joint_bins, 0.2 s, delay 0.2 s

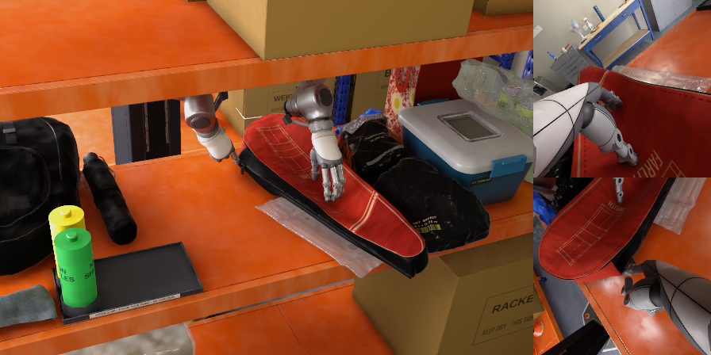R joints 80 77 -83 123 121 -58 58, 463 -188 93, -73 43 -53, 65 23 -72, 0, tips 27 85 102, 32 129 127, 6 43 71, -11 40 63. L joints 89 28 -95 83 59 -47 66, 755 -66 45, 1 0 -100, -91 42 0, 95, tips 10 -1 136, 24 -112 135, 6 -111 135, -12 -105 132. Torso joints 685. Base. Camera 1663 -1296 1064, -56 62 -55, 72 69 5

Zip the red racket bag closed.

127 138 134 129 137 122 108 0 128 128 128 126 117 136 128 128 128 128 128 128 128 128 128 128 128 128 128 244 128 128 128 128 128 128 128 128 128 128 128 128 128 128 128 128
